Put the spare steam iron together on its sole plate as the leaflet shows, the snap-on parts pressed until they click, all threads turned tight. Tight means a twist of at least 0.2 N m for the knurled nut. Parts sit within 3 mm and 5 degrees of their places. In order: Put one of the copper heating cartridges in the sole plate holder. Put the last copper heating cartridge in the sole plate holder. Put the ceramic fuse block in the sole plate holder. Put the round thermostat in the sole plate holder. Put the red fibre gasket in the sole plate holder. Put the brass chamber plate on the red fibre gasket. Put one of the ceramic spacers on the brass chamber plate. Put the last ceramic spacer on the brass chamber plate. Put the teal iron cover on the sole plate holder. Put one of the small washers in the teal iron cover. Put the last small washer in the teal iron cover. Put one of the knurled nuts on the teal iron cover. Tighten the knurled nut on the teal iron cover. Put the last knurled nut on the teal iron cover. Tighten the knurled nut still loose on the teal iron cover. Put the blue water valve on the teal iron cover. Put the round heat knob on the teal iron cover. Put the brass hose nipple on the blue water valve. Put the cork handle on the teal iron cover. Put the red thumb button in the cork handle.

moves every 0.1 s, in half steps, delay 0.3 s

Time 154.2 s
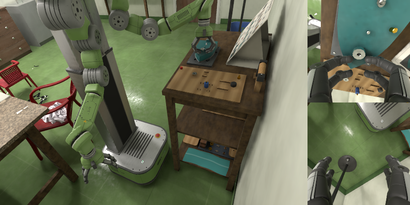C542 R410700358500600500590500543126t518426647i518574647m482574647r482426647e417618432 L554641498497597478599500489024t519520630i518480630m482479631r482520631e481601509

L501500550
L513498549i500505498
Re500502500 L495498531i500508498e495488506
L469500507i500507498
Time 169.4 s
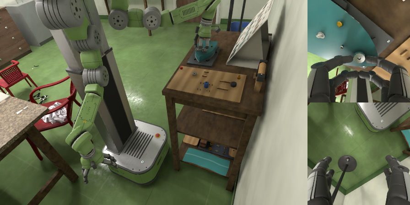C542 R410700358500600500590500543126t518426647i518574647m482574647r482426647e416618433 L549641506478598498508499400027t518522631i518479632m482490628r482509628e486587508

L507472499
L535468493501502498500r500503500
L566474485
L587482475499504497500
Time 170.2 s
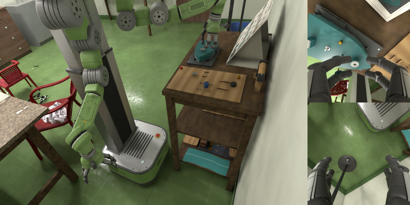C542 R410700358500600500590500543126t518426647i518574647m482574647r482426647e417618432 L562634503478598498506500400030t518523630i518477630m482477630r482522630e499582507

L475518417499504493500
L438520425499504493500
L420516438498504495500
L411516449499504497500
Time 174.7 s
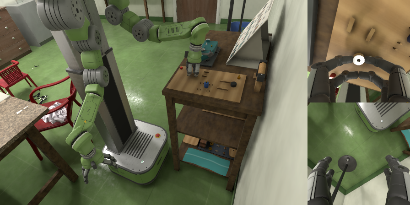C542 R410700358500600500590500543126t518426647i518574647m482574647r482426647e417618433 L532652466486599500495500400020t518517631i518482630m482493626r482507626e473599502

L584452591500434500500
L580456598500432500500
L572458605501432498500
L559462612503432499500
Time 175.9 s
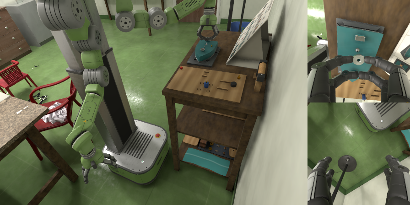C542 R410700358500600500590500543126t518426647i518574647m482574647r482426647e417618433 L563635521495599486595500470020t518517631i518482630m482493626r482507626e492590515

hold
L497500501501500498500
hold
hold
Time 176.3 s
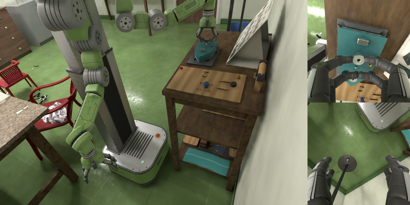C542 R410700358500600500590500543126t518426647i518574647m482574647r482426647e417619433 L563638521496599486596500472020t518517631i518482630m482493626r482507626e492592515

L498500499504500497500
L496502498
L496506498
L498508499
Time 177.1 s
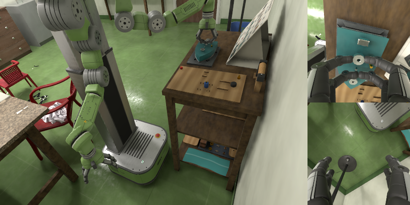C542 R410700358500600500590500543126t518426647i518574647m482574647r482426647e417619433 L563639521497599488596499472020t518517631i518482630m482493626r482507626e490594514

hold
hold
hold
hold
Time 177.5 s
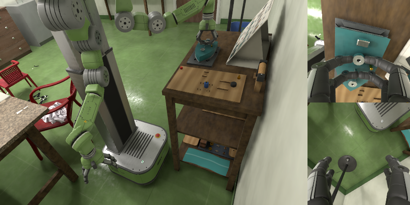C542 R410700358500600500590500543126t518426647i518574647m482574647r482426647e417619433 L563641521497599488596499472020t518517631i518482630m482493626r482507626e490595514

L497498501489500503500t500495498i500507498
L497498501480500508500t500501500i500501500m500501500r500499500
L495500497483500507500i500499500m500499500r500501500
L496500491t500501500i500499500m500498500r500502500
L505500478t500502500i500498500m500497500r500503500
L515498472t500502500i500497500m500497500r500503500
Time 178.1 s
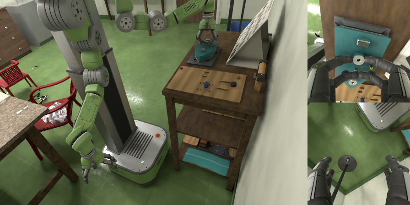C542 R410700358500600500590500543126t518426647i518574647m482574647r482426647e417619433 L563641521495598481596500472021t518518631i518481631m482493626r482507626e492594516

L510498494t500503499i500497499m500496500r500504500
L502498526t500502500i500498499
L510498541t500501500i500500498
L519498541i500502498
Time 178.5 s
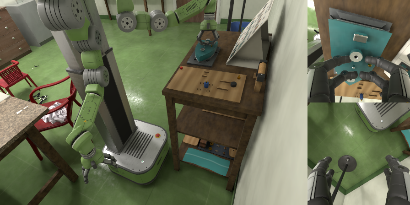C542 R410700358500600500590500543126t518426647i518574647m482574647r482426647e417619433 L564641517493597478596500472028t518521631i518477631m482490626r482510626e494594515

L491498531
L457500518i500503499
L459498492t500499500i500503501m500495503r500505503
L483496468i500503501m500494504r500506504
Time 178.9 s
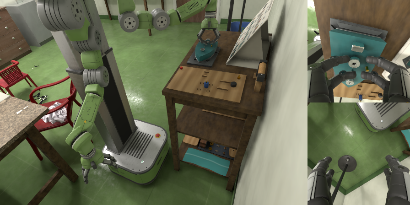C542 R410700358500600500590500543126t518426647i518574647m482574647r482426647e417619433 L566641523494597478596500472033t518522631i518474630m482488626r482512626e497592518

L484498458t500498500i500503501m500494503r500506503
L475500458t500494498
L501500467
L537498481t500493497
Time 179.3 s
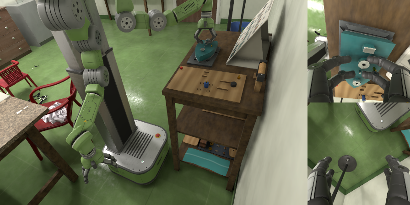C542 R410700358500600500590500543126t518426647i518574647m482574647r482426647e417619433 L561641523494597478596499472033t519526632i518477630m482484628r482516628e491593517

L534498509t500498499
L515500532t500501500m500499501r500501501
L514500543
L520500540i500505499
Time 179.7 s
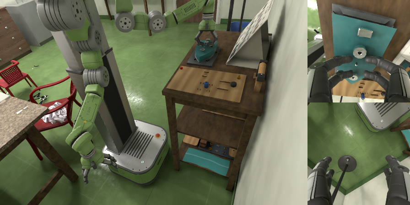C542 R410700358500600500590500543126t518426647i518574647m482574647r482426647e417619433 L562641516494597479596500471025t518520630i518479631m482481630r482519630e493594515

L492500532i500507498
L457500518i500507498
L460498490i500502499
L483496468i500499500
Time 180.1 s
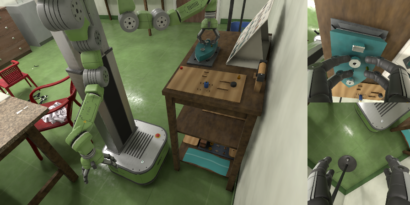C542 R410700358500600500590500544126t518426647i518574647m482574647r482426647e417619433 L566641523493597478596500472029t518521630i518475632m482480630r482520630e497592518

L484498458
L476500456t500495499
L501500464t500493498
L535498480t500493498
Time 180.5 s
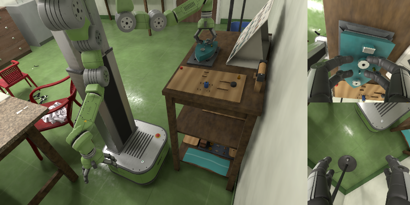C542 R411699359500600500590500544126t518426647i518574647m482574647r482426647e417619433 L561641523494598479596499472028t519525631i518481630m482480630r482520630e491593517

L534498509t500498500
L515500532t500501500
L514500543
L521498542i500505499
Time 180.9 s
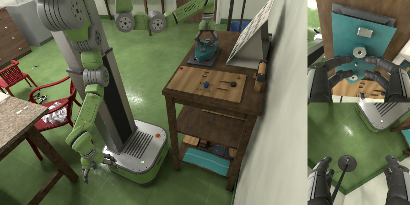C542 R410700358500600500590500543126t518426647i518574647m482574647r482426647e417619433 L562641516494597479596500471024t519519630i518480631m482480630r482520630e493594515

L492500532i500507498
L457500518i500507497
L460498490i500502499
L483496468i500499500
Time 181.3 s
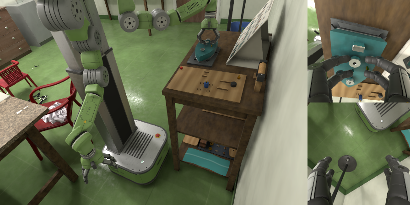C542 R410700358500600500590500544126t518426647i518574647m482574647r482426647e417619433 L566641523493597478596500472029t519520630i518475632m482480630r482520630e497592518

L484498458t500499500
L474500455t500496499
L500500466t500493498
L536498483t500493498
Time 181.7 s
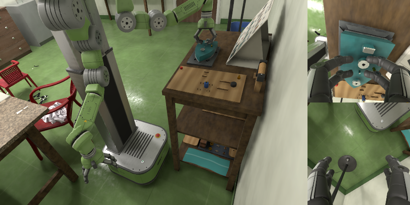C542 R411699359500600500590500544126t518426647i518574647m482574647r482426647e417619433 L561641523494598479596499472028t519524631i518481630m482480630r482520630e491593517

L536498509t500498499
L513502532t500501500
L514500543
L523498539i500505499
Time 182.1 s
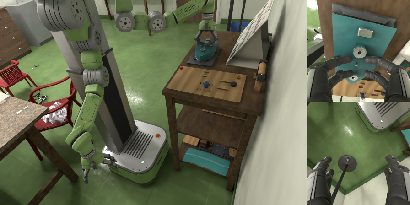C542 R410700358500600500590500543126t518426647i518574647m482574647r482426647e417619433 L562641516494597479596500471024t519519630i518480630m482480630r482520630e493594515

L506498523
L480500508i500507498
L475500501i500503499
Li500501500
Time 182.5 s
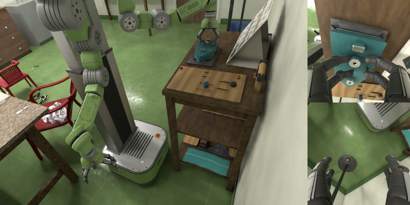C542 R410700358500600500590500544126t518426647i518574647m482574647r482426647e417619433 L566641523493597478596500472029t519520630i518475632m482480630r482520630e497593518

Li500499500
L500498500
L497498501
L486498509
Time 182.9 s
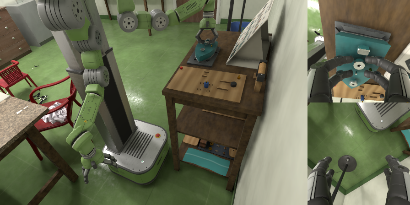C542 R410700358500600500590500544126t518426647i518574647m482574647r482426647e417619433 L563641524494597478596500472024t519520630i518481630m482480630r482520630e494593518

L477498510
L482500491
L492500469
L485500456
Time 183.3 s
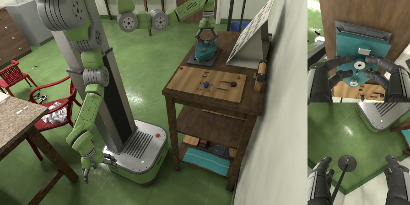C542 R411700358500600500590500543126t518426647i518574647m482574647r482426647e417619433 L563641525494597478596500472024t519520630i518480630m482480630r482520630e493593518

L473500457t499496499
L500500466t499493498
L537498481t500493498
L536498509t500498499
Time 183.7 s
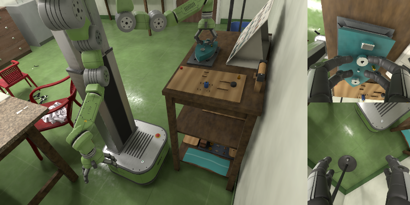C542 R411699359500600500590500543126t518426647i518574647m482574647r482426647e417619433 L561641521494597478596500472030t519526632i518480630m482480630r482520630e491594516

L513500532t500501500
L514500543t500502501i500501500
L521498542i500504499
L492498532i500507498
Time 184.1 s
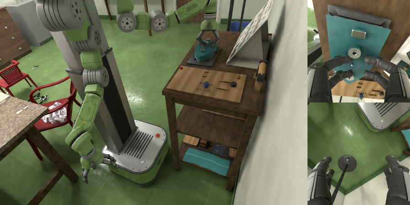C542 R410700358500600500590500543126t518426647i518574647m482574647r482426647e417619433 L564641517493597478596500472024t518519630i518479631m482480630r482520630e494594515

L457500518i500507498
L462500491i500502500
L483496468i500499500
L483498455
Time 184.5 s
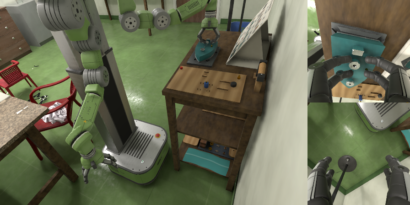C542 R410700358500600500590500544126t518426647i518574647m482574647r482426647e417619433 L565641525494597478596500472026t518521631i518479631m482480630r482520630e496593518

L474500455t500495498
L501500467t500493497
L536498483t500493497
L536498509t500499499
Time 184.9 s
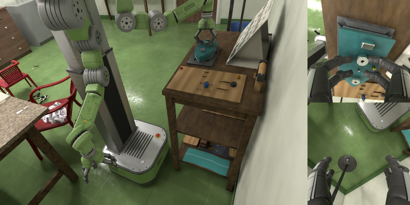C542 R411699359500600500590500543126t518426647i518574647m482574647r482426647e417619433 L561641521494597478596500472030t518526633i518480630m482480630r482520630e490594516

L515500532t500501500
L514500543t500502501
L521498542i500505499
L491498531i500507498
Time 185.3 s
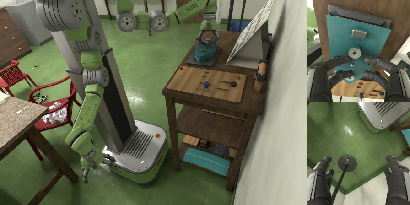C542 R410700358500600500590500543126t518426647i518574647m482574647r482426647e417619433 L564641517493597478596500472025t518519629i518478631m482480630r482520630e494594515

L457500518i500507498
L462500491i500502500
L484496467i500499500
L483498455
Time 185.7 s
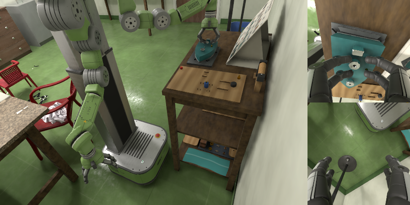C542 R410700358500600500590500544126t518426647i518574647m482574647r482426647e417619433 L565641525494597478596500472026t518521630i518479631m482480630r482520630e496593518

L475500458t500495498
L501498467t500493498
L537496481t500493498
L534498509t500498499
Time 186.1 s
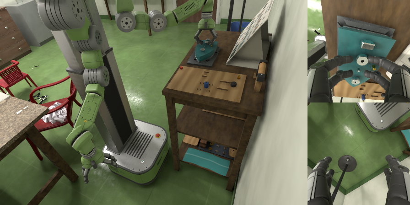C542 R411699359500600500590500543126t518426647i518574647m482574647r482426647e417619433 L561641521494597478596500472030t518526632i518480630m482480630r482520630e490594516

L512502533t500501500
L514500543i500501500
L521498542i500504499
L492498532i500507498
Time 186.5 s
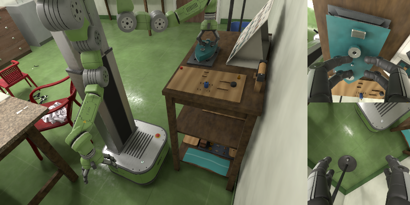C542 R410700358500600500590500543126t518426647i518574647m482574647r482426647e417619433 L564641517493597478596500472024t518519630i518478631m482480630r482520630e494594515

L457500518i500507498
L462500491i500502500
L483498468i500499500
L482498452
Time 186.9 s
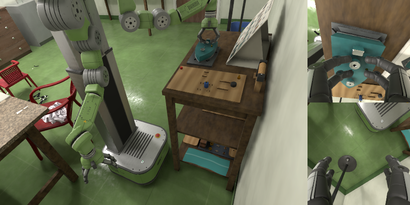C542 R410700358500600500590500544126t518426647i518574647m482574647r482426647e417619433 L565641525493597478596500472026t518520630i518478631m482480630r482520630e496593518

L469500455
L487500473t500493498
L514498491t500492497
L520498501t500496499
